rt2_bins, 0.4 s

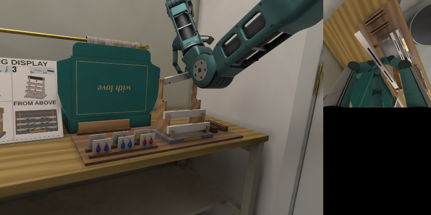R 602 -40 237, 14 -18 -97, -58 78 -23, 4, tips 0 -6 149, 16 9 152, -5 3 151. Base. Camera -99 390 254, 89 -42 -19, -42 -90 6

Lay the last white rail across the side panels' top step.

0 105 132 109 139 140 122 194 128 128 128 128 128 128 128 128 128 128 128 128
